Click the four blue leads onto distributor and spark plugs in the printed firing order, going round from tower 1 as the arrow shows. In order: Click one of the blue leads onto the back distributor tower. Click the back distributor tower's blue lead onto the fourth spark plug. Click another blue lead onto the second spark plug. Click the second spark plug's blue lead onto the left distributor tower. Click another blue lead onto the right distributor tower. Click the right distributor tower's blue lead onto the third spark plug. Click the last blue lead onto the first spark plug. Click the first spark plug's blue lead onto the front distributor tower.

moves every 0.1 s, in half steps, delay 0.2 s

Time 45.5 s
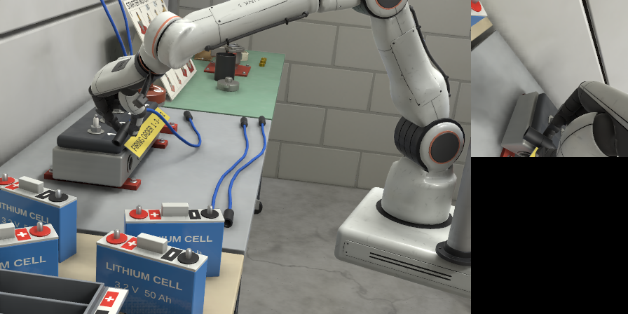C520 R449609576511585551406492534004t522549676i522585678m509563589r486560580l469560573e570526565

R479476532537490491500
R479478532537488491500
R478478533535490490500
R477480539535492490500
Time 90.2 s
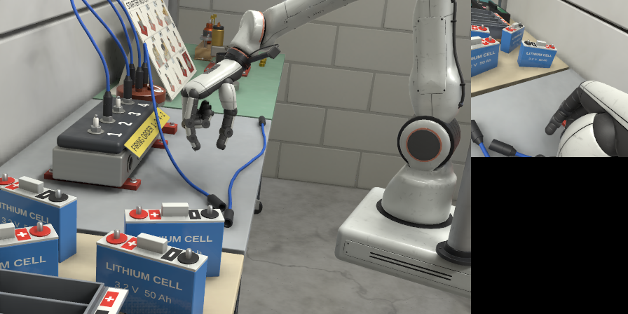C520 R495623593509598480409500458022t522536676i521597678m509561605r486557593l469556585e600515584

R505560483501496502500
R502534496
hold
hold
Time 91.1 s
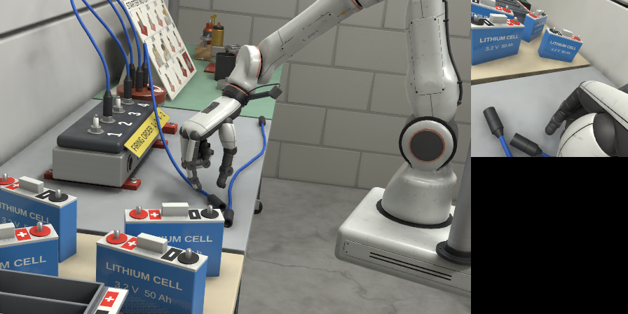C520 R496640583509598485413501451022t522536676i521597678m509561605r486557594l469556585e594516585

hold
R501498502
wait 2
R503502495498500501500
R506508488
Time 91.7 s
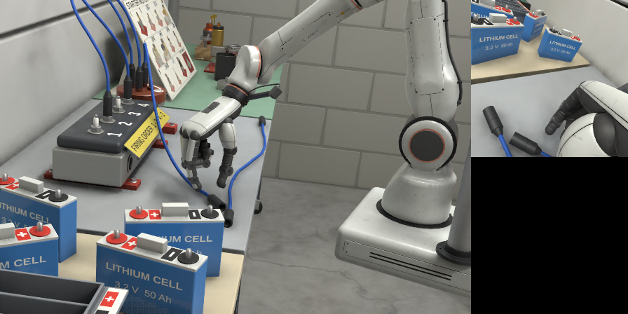C520 R496640584509598485413501451022t522536676i521597678m509561605r486557594l469556585e594516585

R509512483497500500500
R511514481496498498500
R509518485
R505522493
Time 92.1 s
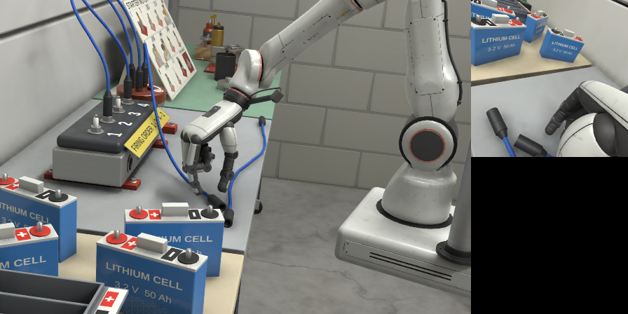C520 R497642581509598483413500451022t522536676i521597678m509561605r486557593l469556585e594516585

R503522500
R501518502
R501510502
hold
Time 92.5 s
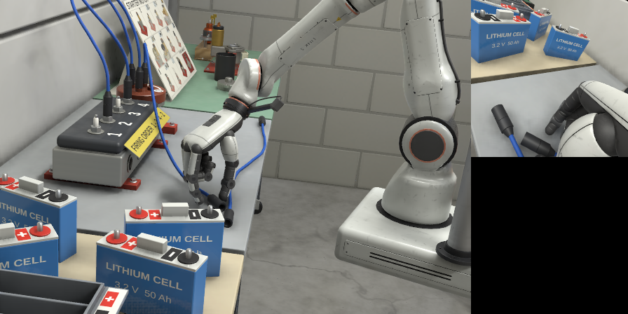C520 R498647579510598483413500450022t522536676i521597678m509561605r486557593l469556585e591517586

Ri500499500
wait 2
R503504500t500504500i500494500
R506504501
R507504502i500494500
R507504502t499504500i500494500
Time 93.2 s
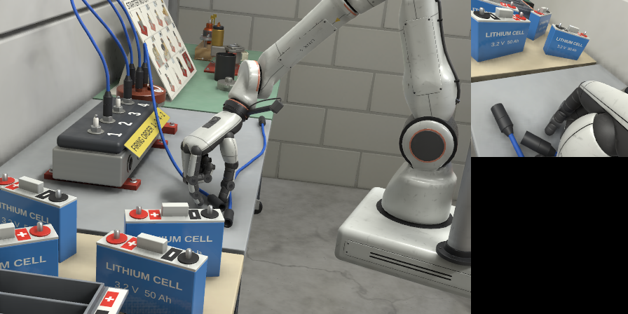C520 R498648579510598483413500450020t522537677i522595678m509561605r486557594l469556585e590517586

R506506501t499504500i500494500
R506506501t500504500i501493499
Rt500505500i501493500
R503504500t500505500i501494500
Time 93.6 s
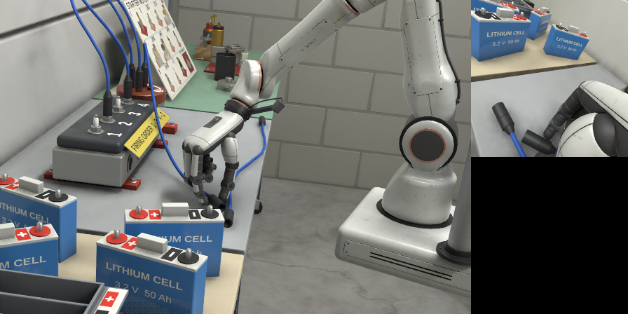C520 R499648580510598483413500450013t522540677i522587679m509562605r486557594l469556585e591517586

R502504499498500501500t499505500i500495500
Rt499502499i500497499
Rt501516496i502486495m500500498r500500498l501500498
Rt503529490i505473489m500499495r500500496l501500496
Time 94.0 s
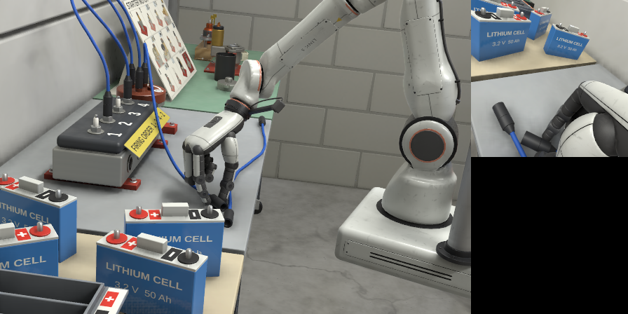C520 R499648580510598483413500451009t522542677i522582679m509562605r486557594l469556585e591517586

Rt504539485i507465483r500500496
Rm500500495r500500496l501501496
Rm500500495r500500496l501501496
R503488500i507465484r500500496
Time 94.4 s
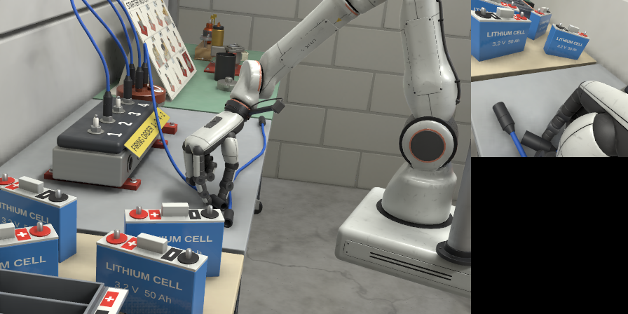C520 R499648580510598483413500450006t522544676i523580678m509561601r486557590l470556581e591517586

R503468500m500500496r500501496l500501497
R500442503505500503500t503534488i506467485m500500496r500501496l500501497
R495418507515498503500t502527491i505472489m500500496r499501496l500501497
R487412510525498506500t503531489i506469486m500500496r499501496l500501497
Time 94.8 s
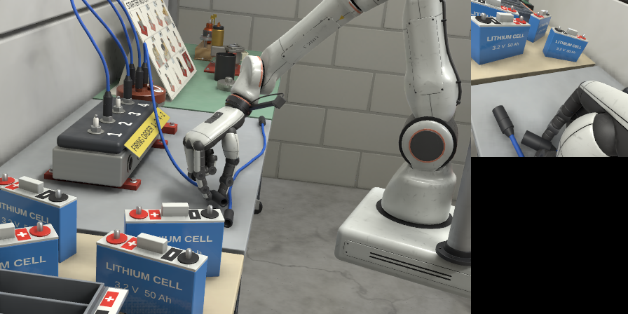C520 R499644580510598483413500451006t522545676i523581678m509561596r486558585l470557577e593516585

R481422515530498509500t504535487i506466484m500501496l500501497
R478438520533498512500t504536486i507464483r500502498l500501498
R473446524534498514500m500502498
R473456524532498515500r500502499
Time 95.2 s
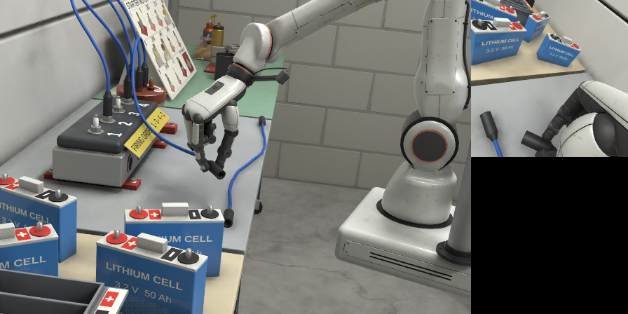C520 R495627584504600502414504450006t521545676i523581678m510562591r486559580l469559573e606514580

R473464527531500519500t504533488i506467485m500501499r499502499
R474470528529500520500t503526492i505473489m500501498l500501499
R477474532529500520500i504474489m500500499
R477482532530500522500t503529490i504470487
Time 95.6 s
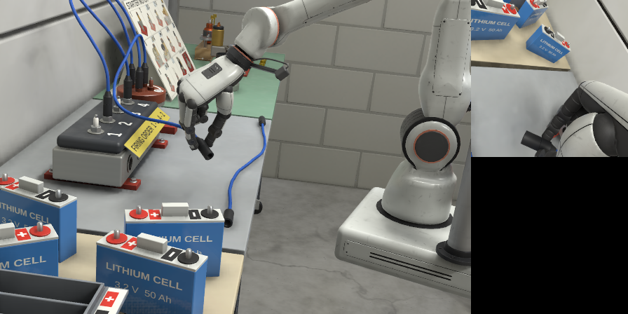C520 R488618590491597525413505451007t521545676i523581678m510564589r486561579l469559572e613513578

R476488534530498525500t504533488i504467485
R477492536528496526500t505537486i507464483l501499500
R479494537527494524500
R482496532523494523500
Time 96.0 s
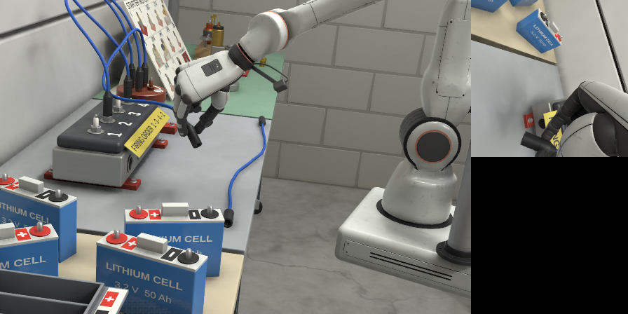C520 R482614598476586544413501451007t521544676i525581678m510564588r485561579l468560572e617513577

R487496528519494518500t505534488i505467485
R490496526515496516500t506535487i506466484
R490498523514494514500t505528490i504472488
R488494530517492518500t505521494i503479492m499501499r500501499l500501499
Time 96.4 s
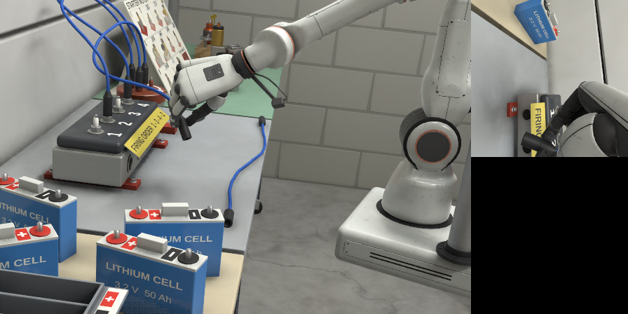C520 R477612605462574555415496447007t521545676i524581678m510564588r485561579l469559572e618513577

R484490538517488522500t504517495i503483494
R482484545519484523500l501500500
R480480549520484522500t502519494i503481493m500500501
R478474553522482521500t502517495i503483494
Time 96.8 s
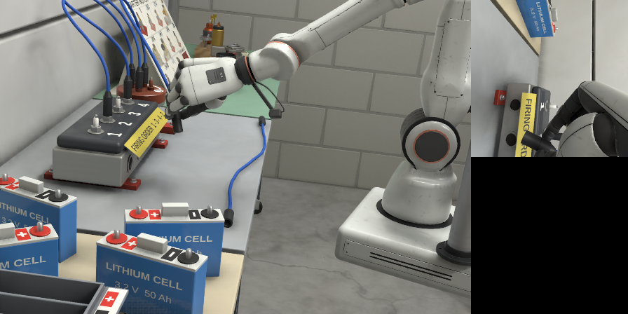C520 R473610612448561560420491440008t522544676i523581678m509565587r486562578l468560571e616513577

R478472559521480519500t502521494i503480492m500499501
R476470560519478518500t503525492i504476490r500499501
R473472560518476516500t503528491i505472489l500500501
R468474559517474515500t504532489i506469487
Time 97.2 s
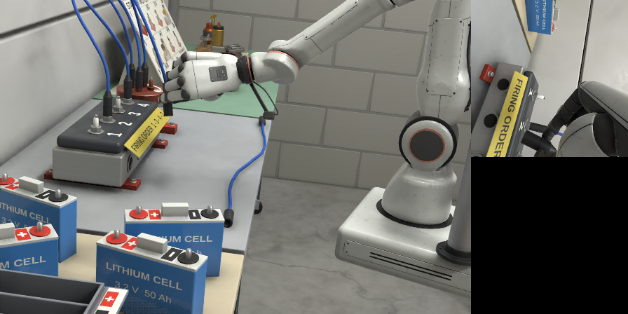C520 R467603623431542559432490428008t522544676i523581678m509564588r486562578l469560571e610513579

R462476558517474512500t504535487i505466484
R452478556514472512500t505536486i503464482l501500500
R444482552513470510500i507465483
R433494551512472508500
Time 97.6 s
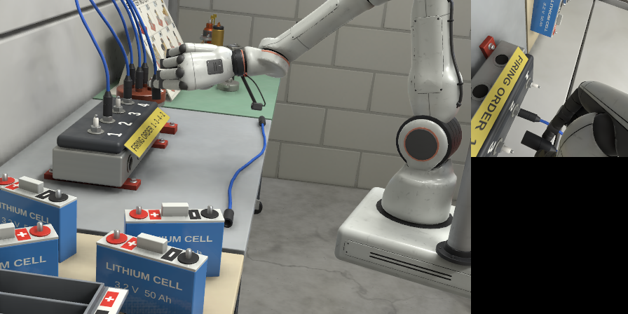C520 R460598633419530550446494416007t522544676i523581678m509564588r486561580l468560572e600515587

R425508547509478508500
R432516536508486507500
R447516524
R469508509
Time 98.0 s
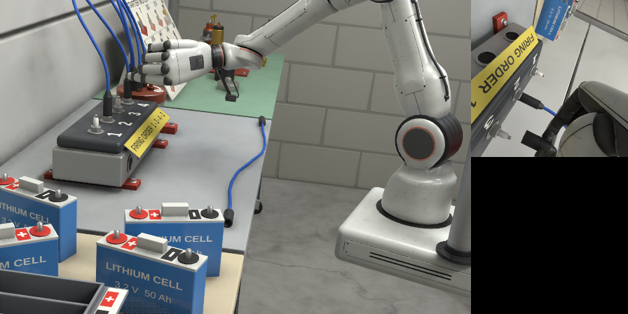C520 R442597644408521533466499406007t522545676i523581678m509564588r486561580l469560572e583522601

R488502502
hold
Rt504529490i505471487r500501499
Rt503522493i504478491m500501498r500501498l500501499
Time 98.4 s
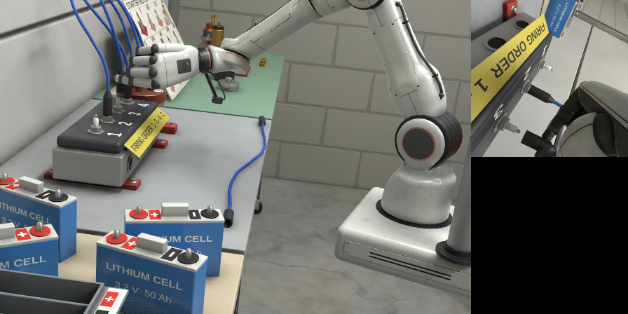C520 R436600647407519532467500406007t522545676i523581678m509564588r486561580l469560572e576527606

Rt503516496i499483494m500501499
Rt506516496i493482493
R504496499i500482494m500500501r499500500l501499501
hold
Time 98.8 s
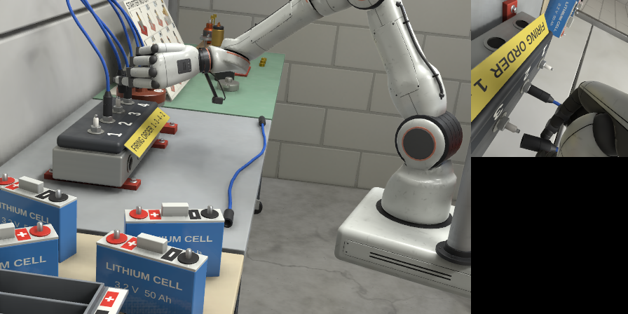C520 R436599647407519532467500406008t521544676i524581679m509565587r486562578l468561571e576527606

Ri502484494r500500501
R502498499500498500500
hold
hold
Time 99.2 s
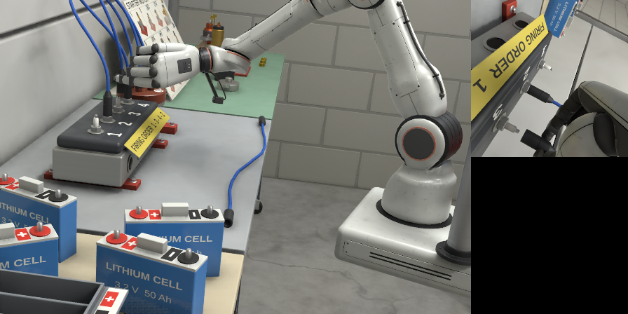C520 R437599646407519532467500406008t524543677i524581679m509565588r486562579l468560572e576526605

hold
hold
hold
hold
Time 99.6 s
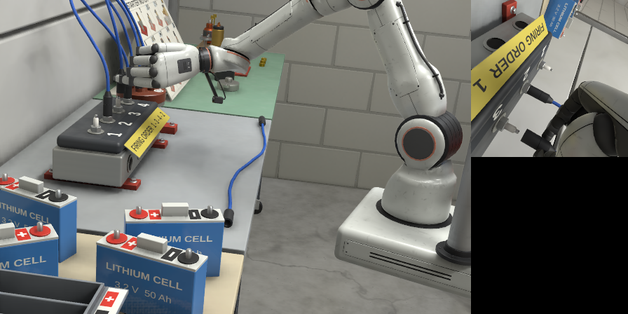C520 R437599646407519532468500405008t524544677i523581678m509565588r486562579l468559572e576527606

R496504498504500505500
R492510496507500505500
R493512495505500503500t501519494i502481493m500499501
R499508498t501517495i502483494
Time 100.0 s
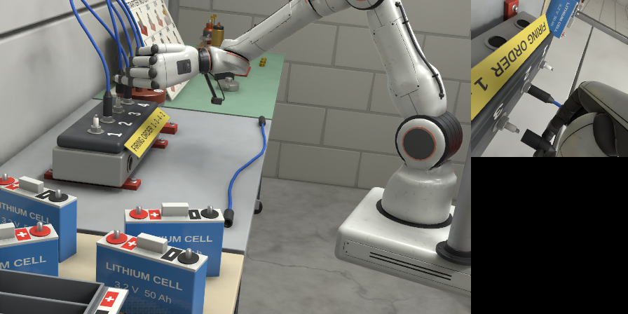C520 R436600646407517532468501405008t524544677i523581678m509565588r486562579l468559572e576527606

R502510499
R503514500
R503518498
R503518500
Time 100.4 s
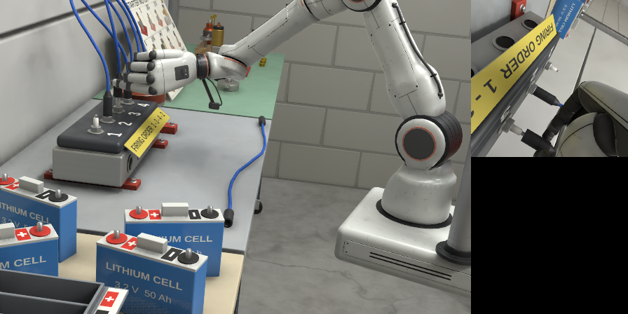C520 R435603646407515532468502405008t524544677i523581678m509564589r486562579l468559572e574528606

R502512499
hold
hold
hold
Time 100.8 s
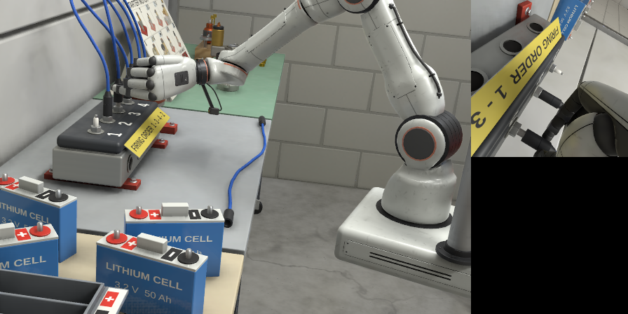C520 R435606646407515532468502405008t523544676i523581678m509564589r486562579l468559572e573529607

R503504500t501519495i503482493
R503516500t502523493i504478491
R502526503496500501500t503526491i505474489
R504530505493500501500t504529490i505470487
